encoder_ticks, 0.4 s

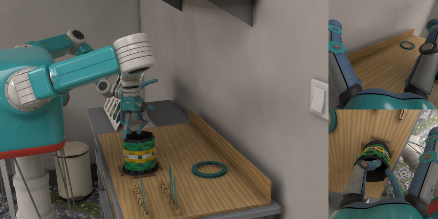R joints 101 57 -95 125 -82 70 120, 356 -166 997, 0 0 -100, -82 57 0, 17, tips 0 -15 123, 96 0 108, 0 15 124, -96 0 109. L joints 83 65 -113 118 -58 -40 -80, 511 141 1012, 70 -70 -14, -43 -57 70, 126, tips 0 94 109, 92 0 111, 0 -94 110, -95 0 109. Torso joints 474. Base. Camera -1 -1533 1492, 31 91 -29, 94 -34 -4
3192,2701,971,3472,1118,2845,3408,17,0,-15,123,96,0,108,0,15,124,-96,0,109,2995,2787,757,3394,1388,1596,1140,126,0,94,109,92,0,111,0,-94,110,-95,0,109,474,0,0,2048

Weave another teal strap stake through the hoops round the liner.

3150,2894,936,3485,1101,2843,3074,17,0,-16,123,97,0,108,0,15,124,-96,0,109,2995,2787,757,3395,1389,1595,1139,126,0,93,109,94,0,109,0,-94,109,-94,0,109,474,0,0,2048
